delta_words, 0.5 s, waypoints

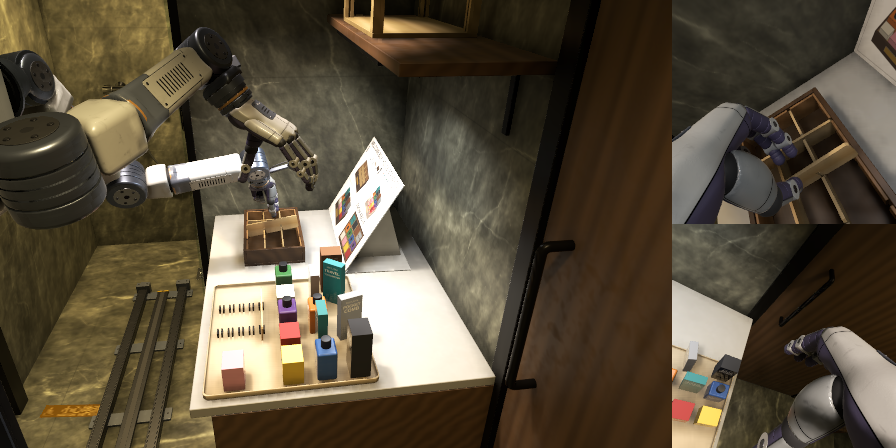R -97 325 785, 0 100 0, 100 0 -8, 96, tips 15 -12 123, 21 106 124, 4 106 125, -13 107 122, -28 104 102. L -179 661 1336, 14 99 2, 13 1 -99, 20, tips 15 -29 124, 24 -64 125, 6 -65 125, -10 -40 64, -22 -39 59. Base. Camera 772, 1 47 88, 100 -1 0

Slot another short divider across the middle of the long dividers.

R right 0 tipaway 0 L left 8 down 25 near 2 tipright 2 open 1t500500500i500500500m500500500r500500502l500500501
